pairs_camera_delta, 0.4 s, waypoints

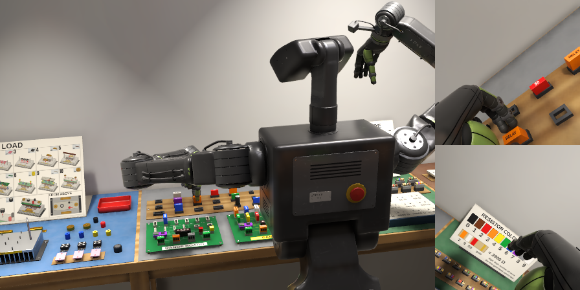R 476 -217 1502, 4 95 31, -13 -30 94, 96, tips 15 -12 123, 21 106 124, 4 106 125, -13 107 122, -28 104 102. L -76 187 1734, 4 94 35, 13 34 -93, 19, tips 15 -30 124, 23 -64 126, 7 -64 125, -10 -40 66, -21 -40 59. Base. Camera 753, -5 -95 -31

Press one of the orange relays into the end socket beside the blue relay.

R: position x=+0 y=+0 z=+0 rotation rx=+0.2 ry=+0.2 rz=-0.2 thumb thumb_x=+0 thumb_y=+0 thumb_z=+0 | L: position x=+0 y=+2 z=+0 rotation rx=+0.1 ry=-0.2 rz=-0.1 grip=-8 thumb thumb_x=+0 thumb_y=-4 thumb_z=+1 index index_x=+0 index_y=+6 index_z=+0 middle middle_x=+0 middle_y=+4 middle_z=+1 ring ring_x=+0 ring_y=+0 ring_z=+0 little little_x=-1 little_y=+0 little_z=-1 | base forward=+0 left=+1 turn_left=+0.0
